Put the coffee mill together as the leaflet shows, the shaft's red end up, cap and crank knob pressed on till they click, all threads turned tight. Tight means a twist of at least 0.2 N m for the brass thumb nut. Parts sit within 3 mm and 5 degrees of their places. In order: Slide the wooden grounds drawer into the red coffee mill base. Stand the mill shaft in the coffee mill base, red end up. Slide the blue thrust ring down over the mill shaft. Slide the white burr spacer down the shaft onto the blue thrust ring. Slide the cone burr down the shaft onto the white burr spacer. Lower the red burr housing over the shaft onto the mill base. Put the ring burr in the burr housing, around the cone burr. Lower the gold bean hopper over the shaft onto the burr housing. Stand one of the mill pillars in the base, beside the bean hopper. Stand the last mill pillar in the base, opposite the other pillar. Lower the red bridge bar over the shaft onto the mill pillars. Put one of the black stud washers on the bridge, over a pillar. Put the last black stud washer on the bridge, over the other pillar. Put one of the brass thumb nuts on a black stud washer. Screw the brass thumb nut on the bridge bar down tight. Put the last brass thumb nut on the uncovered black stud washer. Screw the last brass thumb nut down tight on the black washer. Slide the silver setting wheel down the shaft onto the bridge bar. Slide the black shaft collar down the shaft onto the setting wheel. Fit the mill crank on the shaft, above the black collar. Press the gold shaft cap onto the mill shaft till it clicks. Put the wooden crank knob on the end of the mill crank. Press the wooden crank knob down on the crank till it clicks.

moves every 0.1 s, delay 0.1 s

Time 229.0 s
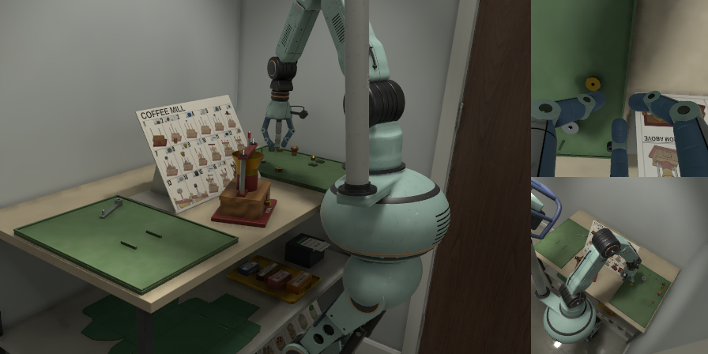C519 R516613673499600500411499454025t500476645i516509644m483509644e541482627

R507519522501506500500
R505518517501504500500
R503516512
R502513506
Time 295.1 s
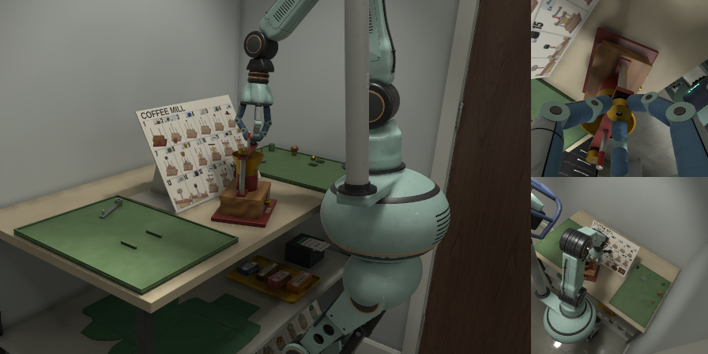C519 R496590607496599483593497464021t500482645i515509645m483510646e554467594

hold
Rt500505498i492497497m508495496
R500500499500497501500t500502499i497499499m503498499
R500500499500491502500t500499500i501501500m499501500
R500500499500473505500t500497500i503502500m497502500
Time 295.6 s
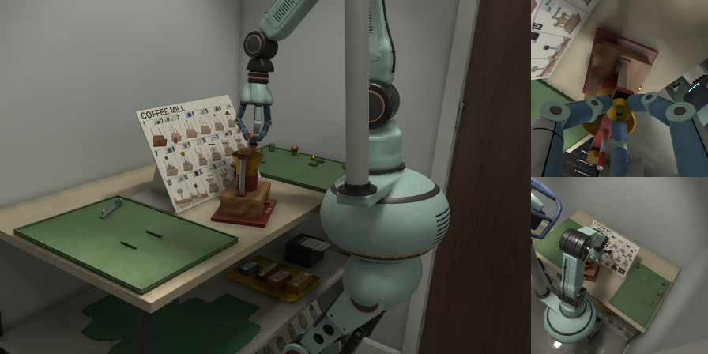C519 R495590607496599483595499469023t500481645i516510646m482510647e554467594

R500501499501455507500t500497500
R500501500502448509500
R500500500502447510500
R500499500502447509500t500499501i502501501
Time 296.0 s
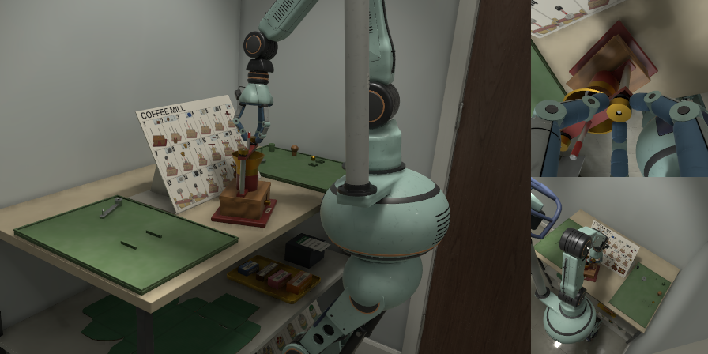C519 R495590607496598483590511542029t500479645i518511646m480512647e554467594

R500500500502447509500t500498501m499500500
R500500500502446509500
R500500500502447509500t500498500i502500500
R500500500501446509500i501500500
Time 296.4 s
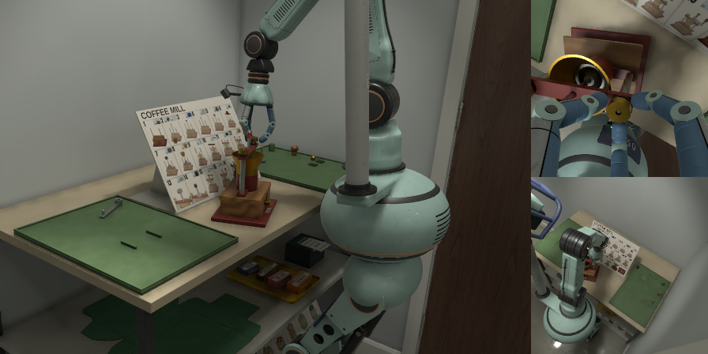C519 R495590607496599484539517591031t500477646i520512646m479512647e554467594

R500500500501447509500t500499500
R499500500502447509500
R500500500502447509500
R500500500502446509500
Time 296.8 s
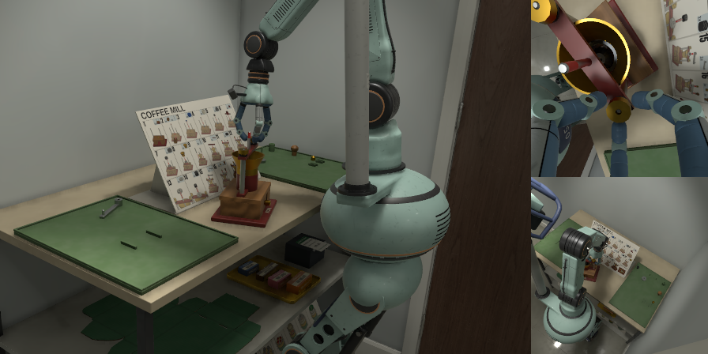C519 R495590607496599483459513590032t500476646i521512646m479512647e554467594

R500500500502446509500i501501500
R500500500501447509500
R500500500501446509500
R500500500502446510500
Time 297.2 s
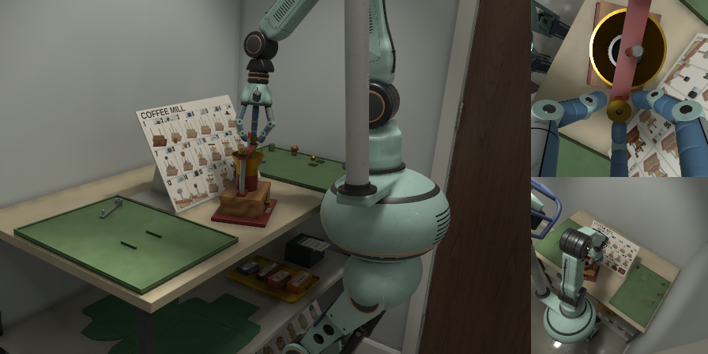C519 R495590607496598483405502531033t500476646i521512646m479512647e554467594

R500500500502447510500
R500500500502447509500
R500500500502447509500
R500500500502447509500
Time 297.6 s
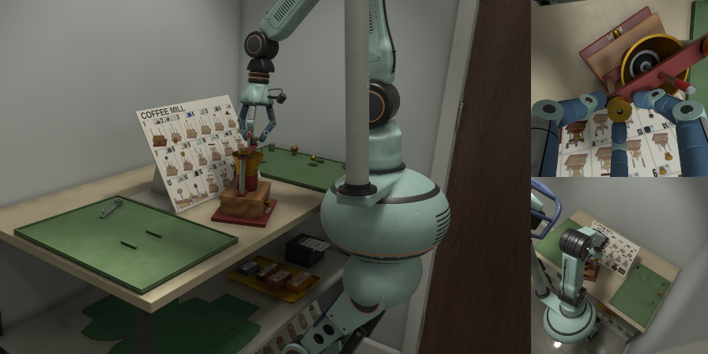C519 R495590607496598483413488452033t500476646i522513646m479512647e554467594

R500500500502446509500
R500500500502447509500
R500500500502446509500
R500500500502446509500
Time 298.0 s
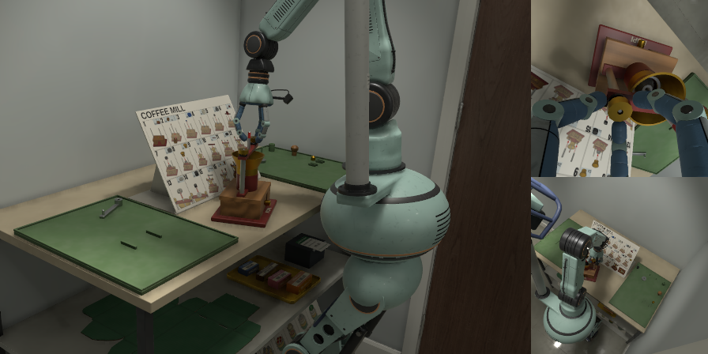C519 R495590607496598483477482404033t500476646i522513646m479512647e554467594

R500500500502446510500
R500500500502446510500
R500500500502451509500
R500500500501470505500
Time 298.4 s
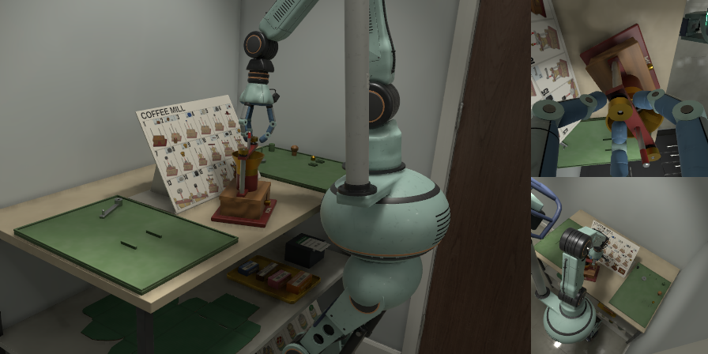C519 R495590607496598483556488418033t500476646i522513646m479512647e554467594

R500500500500489502500
R500500500500498500500
hold
hold
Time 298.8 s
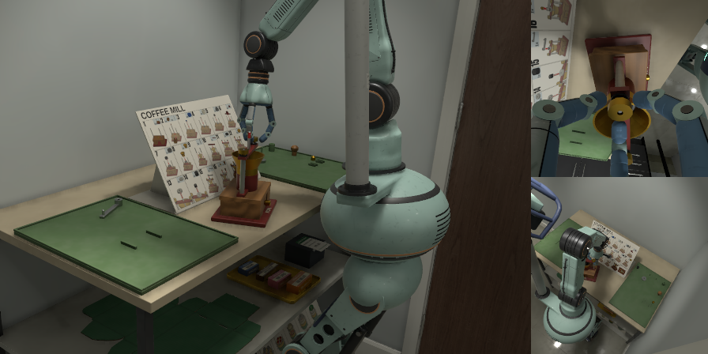C519 R495590607496598483571490430033t500476646i522513646m479512647e554467594

R500500500500502500500t500504500i496498500m505498500
R500500500500503500500
R500500500500504499500t500504500i496498500m505498500
R500500500500509498500t500504500i496497500m505497500
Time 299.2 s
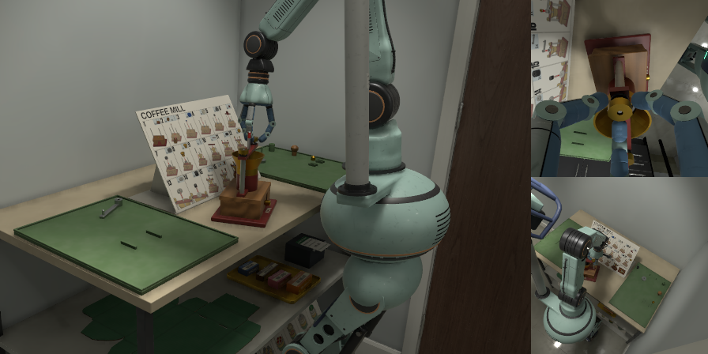C519 R495590607496598483568490428026t500479646i519511647m482511647e554467594

R500500500499526496500t500504500i496497500m500500499
R500500500498544493500t500501500i499499500m502498499
R500500500498551491500t500503498i494498497m506496497
R500501500498552490500t500506497i490496495m510494496
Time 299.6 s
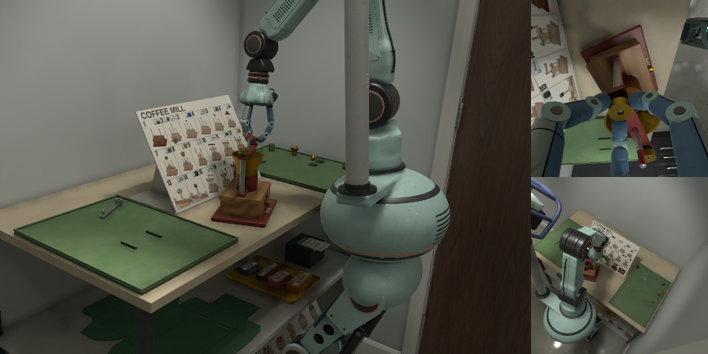C519 R495590607496598483526484405024t500480647i518509647m483510647e554467594

R500500500498553490500t500508496i487496494m512493494
R500500500499553491500
R500500500499554491500m510493495
R500500500498553491500i487497494
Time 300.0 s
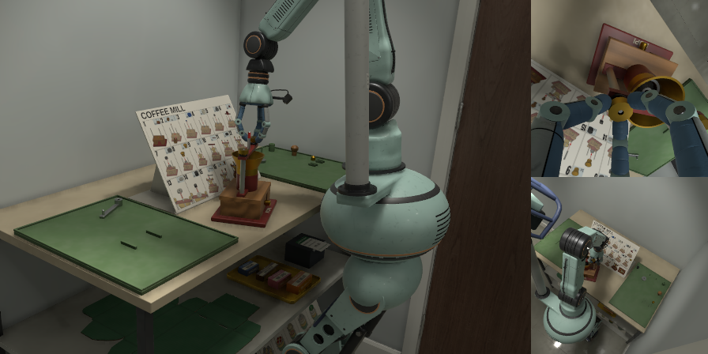C519 R495590607496599483447484417021t500482646i518508647m485510646e554467594

R500500500497553491500
R500500500498553491500
R500500500498554490500
R499500500498553490500
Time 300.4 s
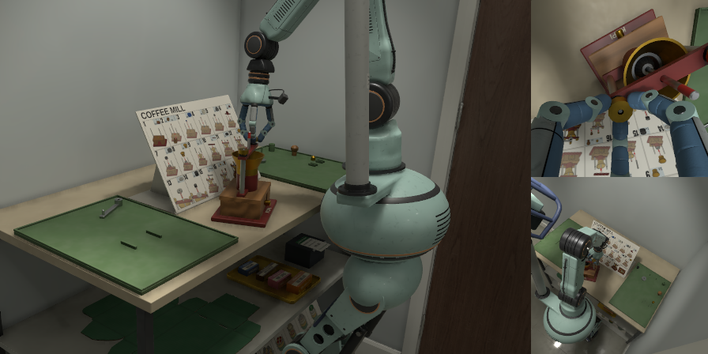C519 R496590607496599483402493483021t500482646i518508647m485509646e554467594

R499500500498553491500i486498494m508493496
R500500500498553491500
R500500500497554491500
R500500500497554491500
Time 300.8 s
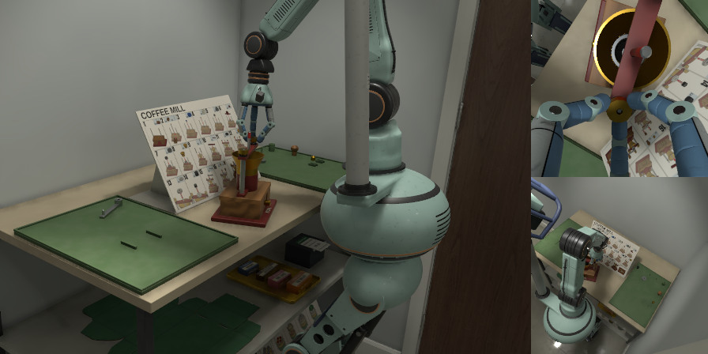C519 R495590607496599483420507560021t500481646i517508646m485509646e554467594

R500500500498553491500
R500500500498554490500
R500500500498553491500
R500500500498554491500
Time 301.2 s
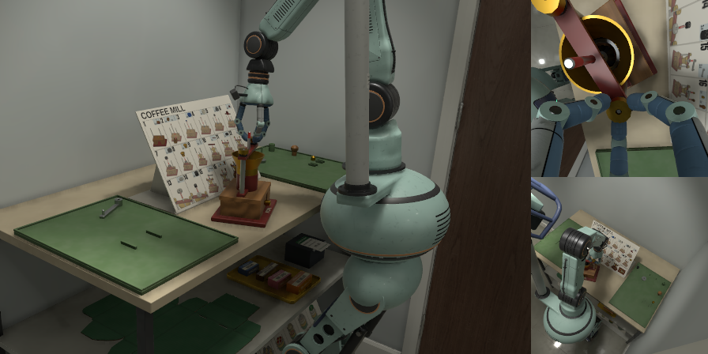C519 R495590607496599483490516598021t500481646i516508646m484508646e554467594

R500500500498554491500i489499496m510494496
R500500500498553491500
R500500500498553491500
R501501500498553491500t500508496i490498496m512494494
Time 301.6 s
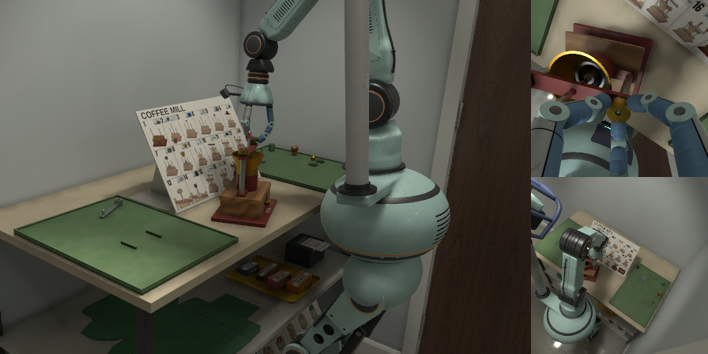C519 R495590607496599484567515573021t500481646i515509645m483509647e554467594

R501501500498553491500
R500500499498553491500
R500500499498554491500
R500500499498550491500
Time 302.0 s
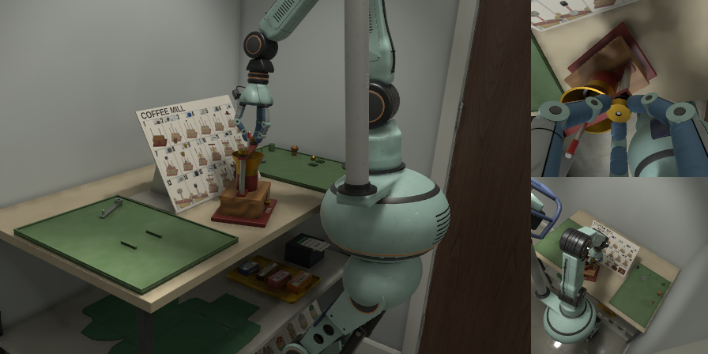C519 R495590607496599484600504501021t500482645i515509645m483510647e554467594

R500500499498531494500
R500500499499510498500t500506498i490497496m513492493
hold
hold
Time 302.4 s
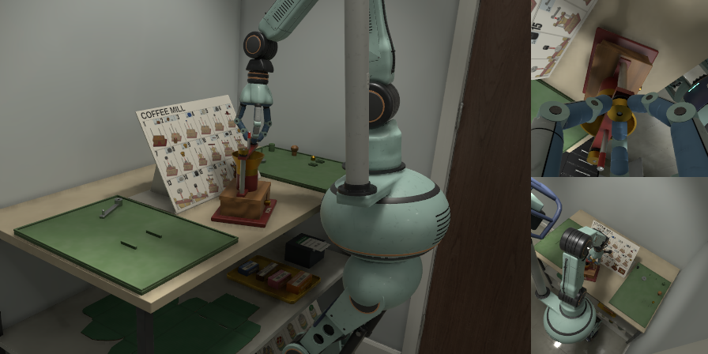C519 R495590607496598483593497463021t500482645i515509645m483510647e554467594

R500500499500497501500t500505498i492498497m510494495
R500500499500491502500t500502499i497499499m503498498
R500500499501473505500t500499500i501501500m499501500
R500500499501455508500t500497500i503501500m497502500
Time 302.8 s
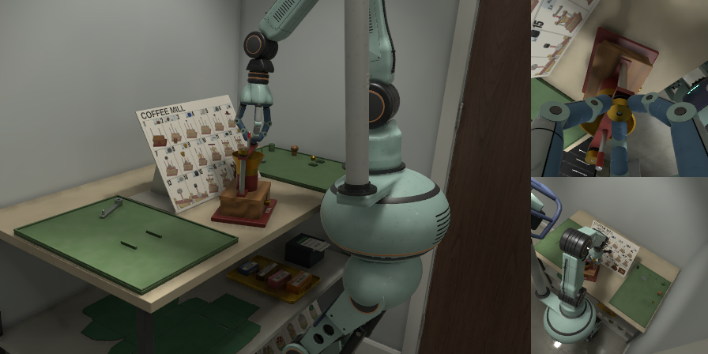C519 R495590607496599483596500474022t500482645i515510645m482510647e554467594

R500501499501447509500t500497500i503502500
R500501500502446509500i502501500
R500500500502446509500m499501500
R500499500502447509500m498502500
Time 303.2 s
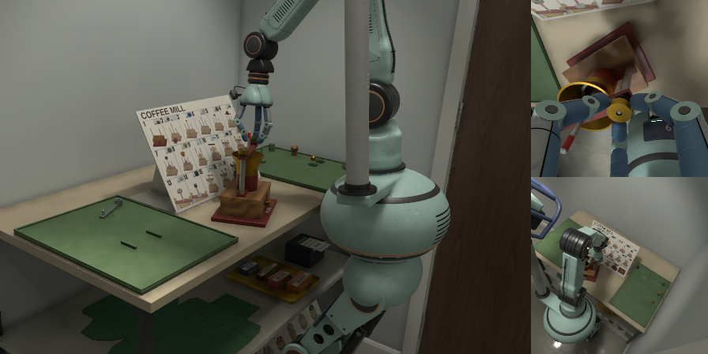C519 R495590607496599483586512550028t500479645i518512645m480511647e554467594

R500500500502446510500t500499501i502500501m498501500
R500500500501446510500t500498501
R500500501501446509500t500498501m500500499
R500500501502447509500i501501500
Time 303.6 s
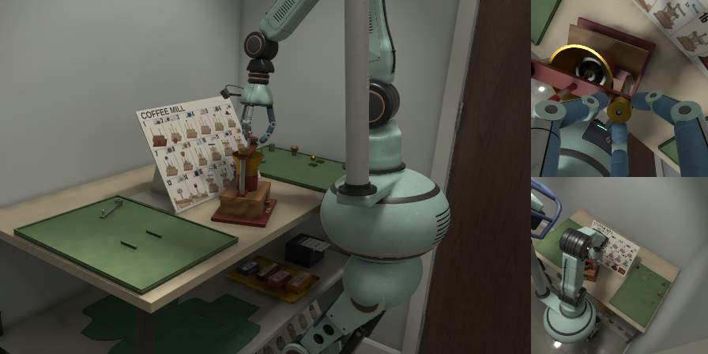C519 R495590607496598483519518597032t500477646i520511646m478512647e554467594

R500500500502447509500t500499500i501501500
R500500499502446509500t500499500
R500500500502446509500
R500500500502447509500
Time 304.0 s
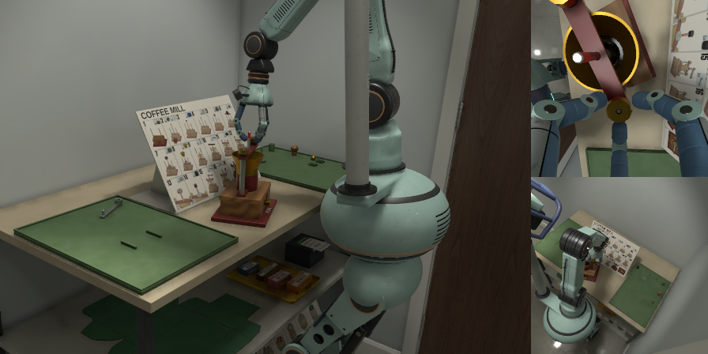C519 R495590607496599483440511580033t500476646i521512646m479512646e554467594

R500500500501447509500
R500500500501446509500
R500500500502447509500
R500500500502447510500
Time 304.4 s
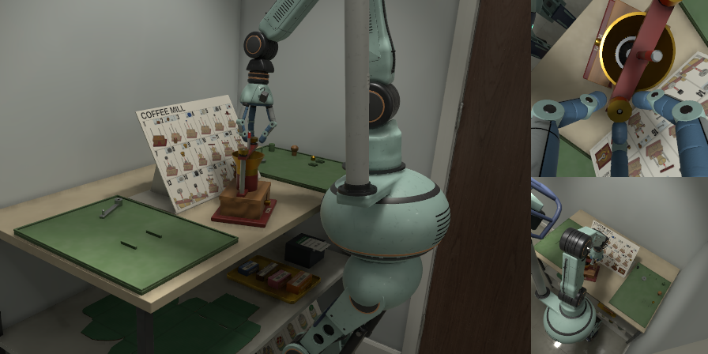C519 R495590607496598483401498511033t500476647i521512646m479512646e554467594

R500500500502446510500
R500500500502447509500
R500500500502447509500
R500500500502447509500
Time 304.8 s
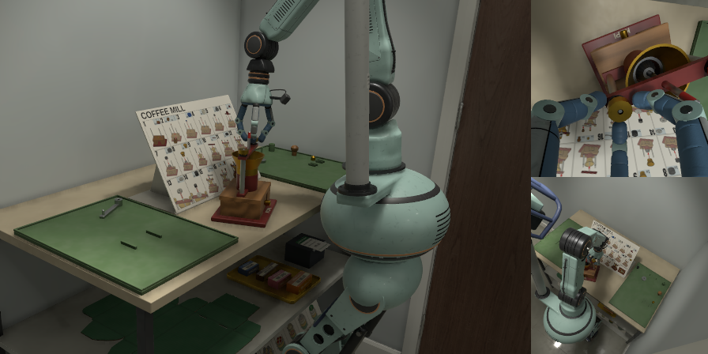C519 R495590607496598483425486435033t500476647i521512646m479512646e554467594

R500500500502447509500
R500500500502447509500
R500500500502446509500
R500500500502447509500
